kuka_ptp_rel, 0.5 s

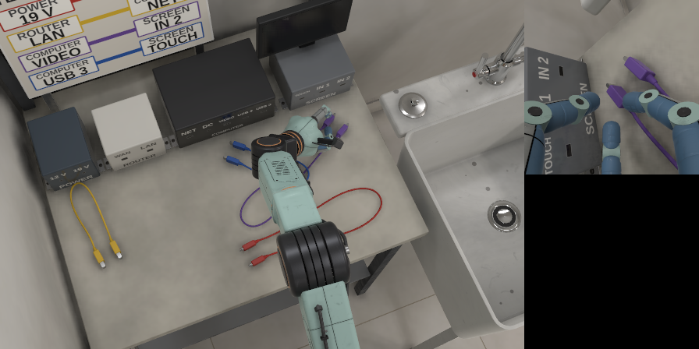R joints 13 40 85 101 -40 119, 603 -320 45, 30 -74 -60, -23 56 -80, 26, tips 0 -21 146, 18 10 146, -18 10 146. Torso joints 182. Base. Camera 83 145 1454, 31 -18 -93, -48 -88 1

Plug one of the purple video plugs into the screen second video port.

PTP_REL {A1 1.15, A2 4.04, A3 -3.55, A4 -0.50, A5 0.68, A6 0.28}
GRIP(26.0)
